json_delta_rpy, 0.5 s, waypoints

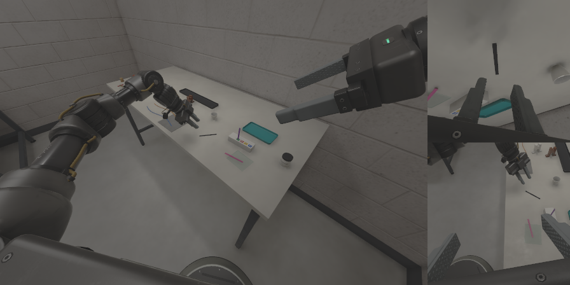R 389 -79 423, 35 69 -64, 92 -37 10, 110. L 703 219 97, 29 -49 -82, 95 11 28, 34. Camera 131 16 539, 71 14 -70, 19 -98 0

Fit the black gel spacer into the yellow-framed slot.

{"right": {"position": {"x": -0.4, "y": 0.1, "z": 0.1}}, "left": {"position": {"x": 13.2, "y": -19.6, "z": -37.8}, "rotation": {"roll": -1.9, "pitch": 12.1, "yaw": 15.9}}}
